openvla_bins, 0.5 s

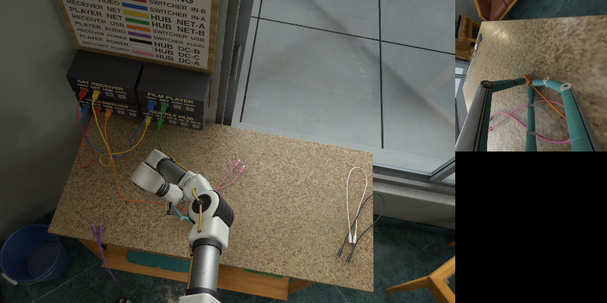R -93 238 1442, 62 52 58, -72 10 68, 13, tips 0 -20 200, 8 4 200, -8 4 200. Base. Camera 1419, 8 -44 -89

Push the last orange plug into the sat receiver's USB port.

128 128 128 128 128 128 0 128 128 128 119 126 125 137 125 125 128 128 128
